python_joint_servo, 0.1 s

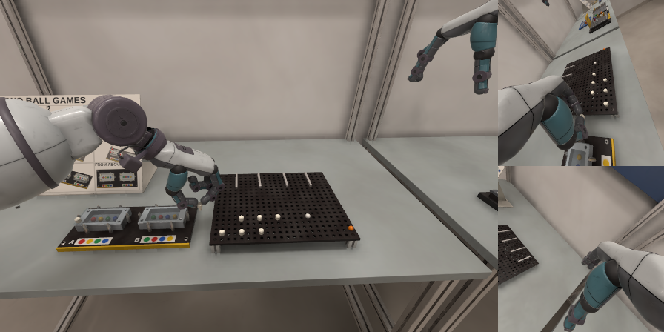R joints 55 89 18 94 89 -90 4, 602 -677 1137, 0 0 -100, 100 0 0, 119, tips 21 -14 152, 30 130 154, 6 130 155. L joints 125 31 -85 102 98 -58 -14, 699 -96 885, 0 0 -100, -12 99 0, 0, tips 24 -44 133, 27 -69 136, 9 -55 83. Torso joints 273. Base. Head -23 31. Camera 262 -36 1245, 79 -34 -52, -39 -92 0
right.servo_j([0.961, 1.553, 0.319, 1.642, 1.553, -1.568, 0.065])
right.gripper.move(0.119)
right.move_thumb(0.021, -0.014, 0.152)
right.move_index(0.030, 0.130, 0.154)
right.move_middle(0.006, 0.130, 0.155)
left.servo_j([2.181, 0.541, -1.480, 1.784, 1.707, -1.017, -0.240])
left.gripper.move(0.000)
left.move_thumb(0.024, -0.044, 0.133)
left.move_index(0.027, -0.069, 0.136)
left.move_middle(0.009, -0.055, 0.083)
torso.move(0.273)
base.move(0.000, 0.000, 0.000)
head.move(-0.405, 0.543)

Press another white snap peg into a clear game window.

right.servo_j([0.961, 1.549, 0.318, 1.642, 1.548, -1.569, 0.064])
left.servo_j([2.154, 0.601, -1.446, 1.735, 1.797, -1.076, -0.418])
left.move_thumb(0.025, -0.051, 0.130)
left.move_index(0.028, -0.062, 0.133)
left.move_middle(0.009, -0.055, 0.081)
torso.move(0.275)
